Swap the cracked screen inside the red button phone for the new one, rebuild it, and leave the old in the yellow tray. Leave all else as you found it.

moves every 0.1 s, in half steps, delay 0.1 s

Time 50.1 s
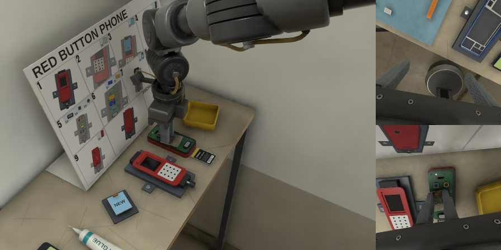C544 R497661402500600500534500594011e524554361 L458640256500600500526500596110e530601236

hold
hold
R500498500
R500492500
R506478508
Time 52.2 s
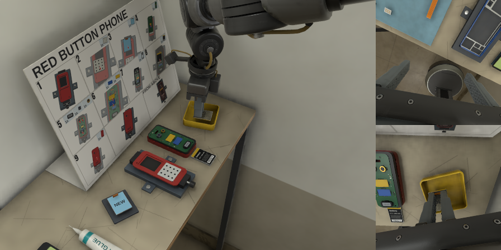C544 R517661424500600500524500597011e531559375 L458640256500600500526500596110e530601236

R500528500
R500516500501500501510
R501506499501500501508
R501502499
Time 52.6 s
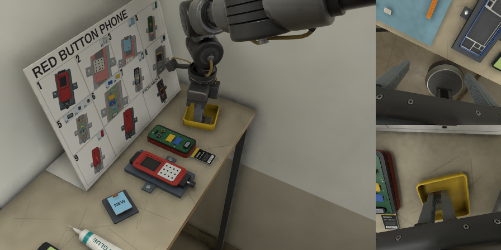C544 R517665424500600500524500597019e532562376 L458640256500600500526500596110e530601236

hold
R500498500
R500488500
R499474499500502500500
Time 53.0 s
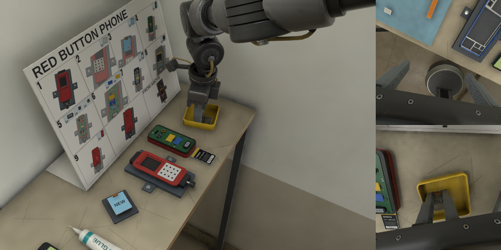C544 R517664424500600500524500597019e532561375 L458640256500600500526500596110e530601236

R493460490500506500500
R485452478500512500500
R470456453500520500500e464458453
R454468427499524499500e464460439
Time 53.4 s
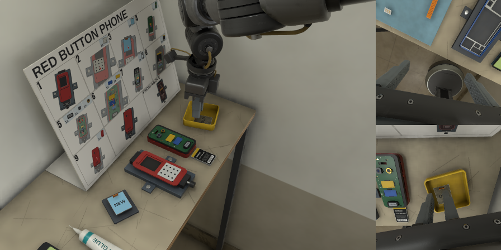C544 R514656420499600500532500595019e527555369 L458640256500600500526500596110e530601236

R445484413499526499500e469468430
R442494410501526499500
R442498410501528499500
R440500409500528500500
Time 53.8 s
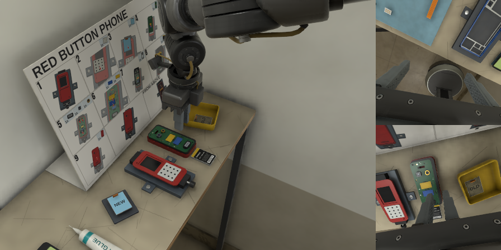C544 R503654401500600500549499587019e521550354 L458640256500600500526500596110e530601236

R440500409500526500500
R440500409500526500500
R443500409500526500500e491480454
R443500409499526501500
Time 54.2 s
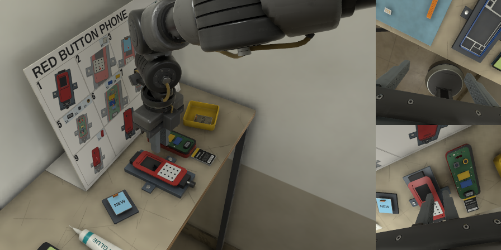C544 R491654383501600501565499576019e519546343 L458640256500600500526500596110e530601236

R440500409499526501500
R442500410500526500500
R445506416500526500500
R451512421500524500500
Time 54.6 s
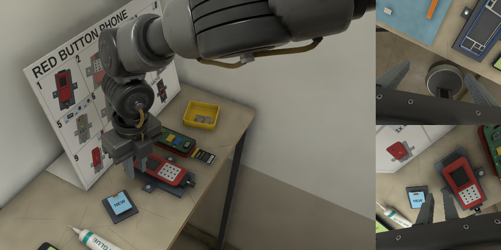C544 R479654364500600500578499563019e519545337 L458640256500600500526500596110e530601236

R463520443500518500500
R479522470499512501500
R493516490499506501500
R498508496
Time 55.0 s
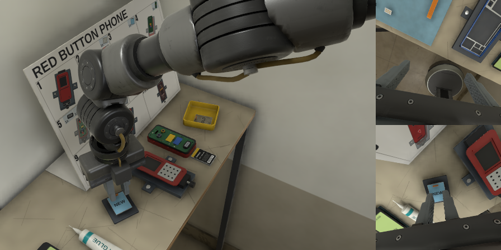C544 R474658356501600500583500555019e520549338 L458640256500600500526500596110e530601236

hold
hold
hold
R495508509
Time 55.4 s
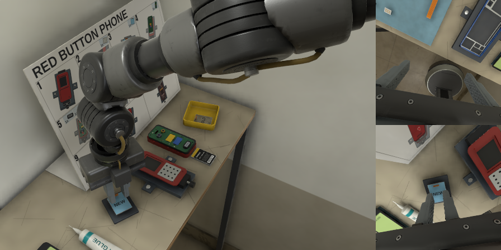C544 R474658356500600500583500555019e520550338 L458640256500600500526500596110e530601236

R492518514501502501500
R493520513
R497516503
R499512501e509524514
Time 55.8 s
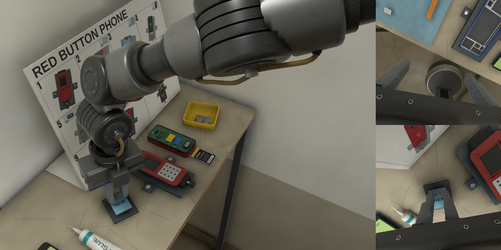C544 R472661358500600500584500554019e522554343 L458640256500600500526500596110e530601236

R501510499e507522510
hold
hold
hold
R500502500500500500487
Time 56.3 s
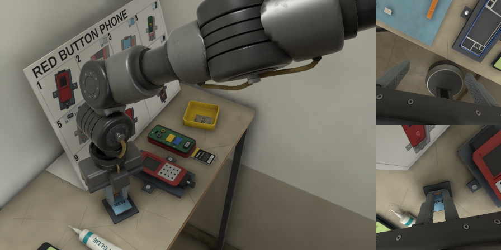C544 R473663358500600500584500554019e523557344 L458640256500600500526500596110e530601236

hold
hold
hold
hold
hold
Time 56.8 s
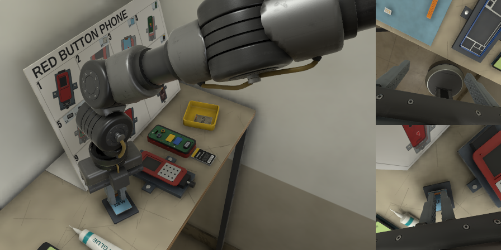C544 R472663358500600500584500554011e523557344 L458640256500600500526500596110e530601236

R501498501
R501492501
R501480501500494500500
R504464507500486500500
R514458524500478500500
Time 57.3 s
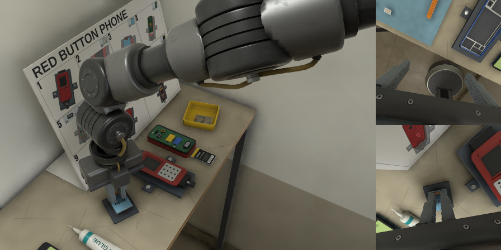C544 R473660358500600500582500557011e521553340 L458640256500600500526500596110e530601236

R527460547500470500500
R539472567500466500500
R544486576499464499500
R544500576500464497500
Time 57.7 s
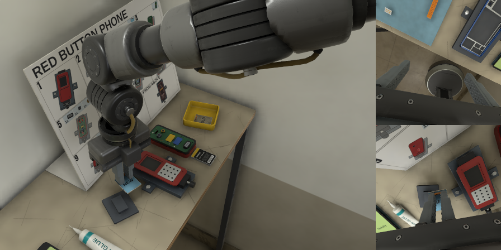C544 R478653368499600500568501573011e520549339 L458640256500600500526500596110e530601236

R539510569501466499500
R530516553500472500500
R518518530500482500500
R510514515501490499500
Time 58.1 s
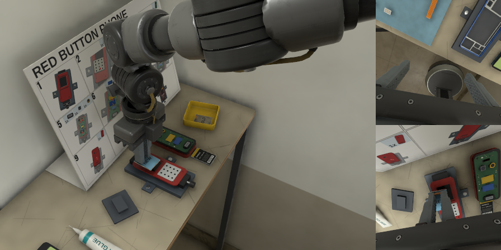C544 R485655381500600500551500586011e521553345 L458640256500600500526500596110e530601236

hold
hold
R500500500
hold
R500502500499500501500
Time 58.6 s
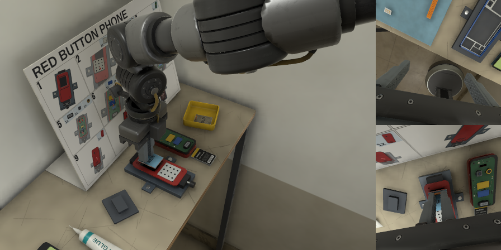C544 R486657382500600500548500588011e522554345 L458640256500600500526500596110e530601236

R500510497496502502500
R501516496494502500500
R501516499496502499500
R500512500
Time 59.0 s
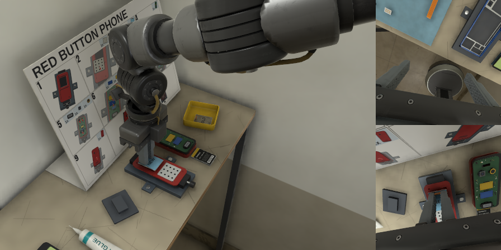C544 R486659382500600498549502587011e523556348 L458640256500600500526500596110e530601236

R500506503
R499502504
R499502501501500501500
R501502499504500501500
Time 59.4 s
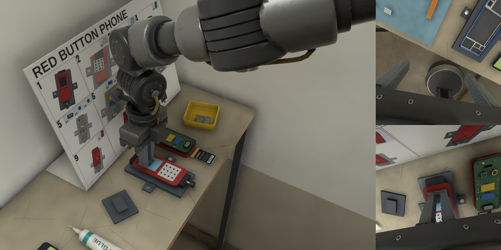C544 R486660382500600498549502587011e523556350 L458640256500600500526500596110e530601236

R501502499504500501500
hold
hold
R500502500500500500500
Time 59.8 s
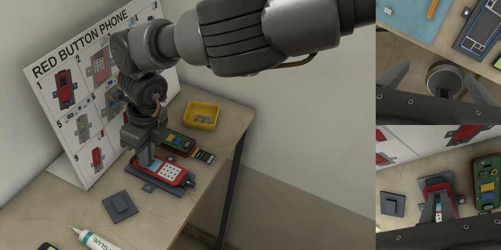C544 R486660382499600500549500587011e523556347 L458640256500600500526500596110e530601236

hold
R500502500500500500510
R500502500500500500508
hold
R501502501
R501496501
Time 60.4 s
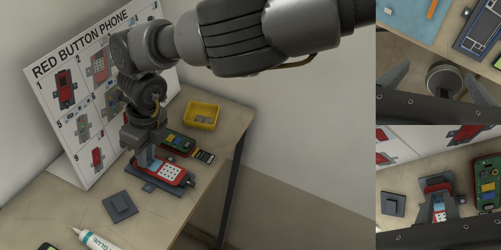C544 R486660382499600500549500587019e523556347 L458640256500600500526500596110e530601236

R500484500
R504472507e490476490
R513468518
R530474539500500500532
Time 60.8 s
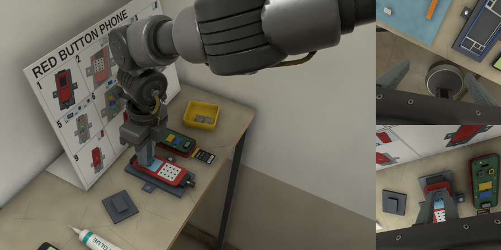C544 R487656383499600500549500587019e521553345 L458640256500600500526500596110e530601236

R542484561
R551498575
R549506573500498500500
R539512555
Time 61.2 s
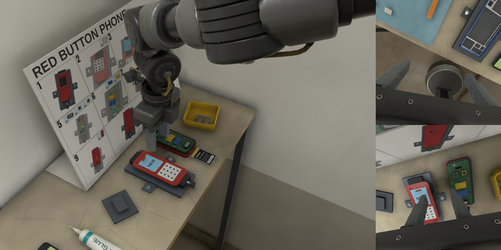C544 R495654395499600500549500587051e522554352 L458640256500600500526500596110e530601236

R525516534
R513514515
R504508504
hold
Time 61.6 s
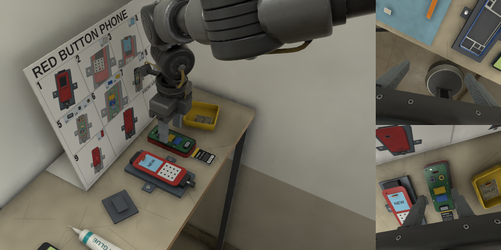C544 R499657402499600500549501587051e524556356 L458640256500600500526500596110e530601236

hold
hold
R501510501
R503518503500498497500
R503522503
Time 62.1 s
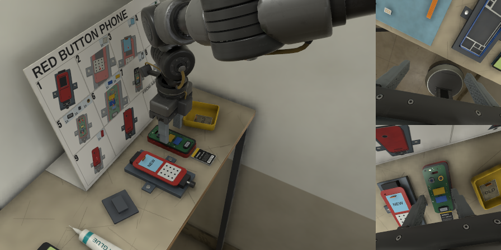C544 R499658402499600500549500587051e524557357 L458640256500600500526500596110e530601236

R500518503500500500500
R500516500
R500510500
hold
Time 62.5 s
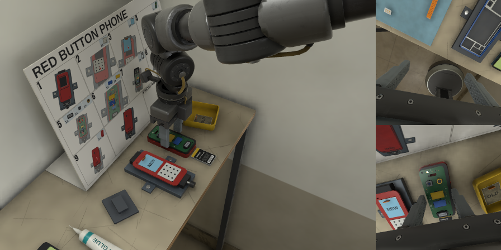C544 R500662402500600500548500588051e526559358 L458640256500600500526500596110e530601236

R500502500
hold
R500502500500500500484
hold
